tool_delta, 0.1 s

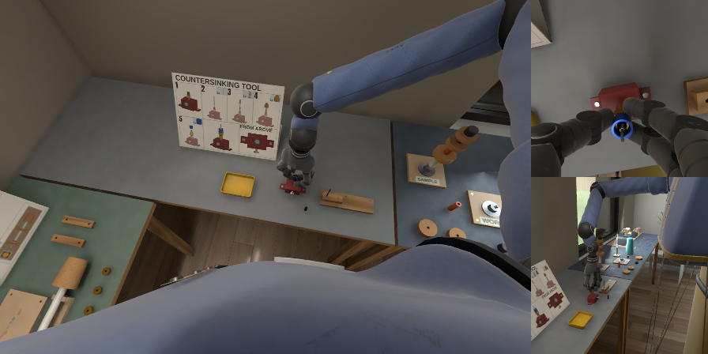R 103 825 421, 0 100 0, 90 0 -43, 9, tips 0 -17 176, 15 13 178, -15 16 179. Camera 915, 0 89 46, 100 0 0

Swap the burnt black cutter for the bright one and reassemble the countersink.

R501500500500500551491t500507497i500495498m500491497
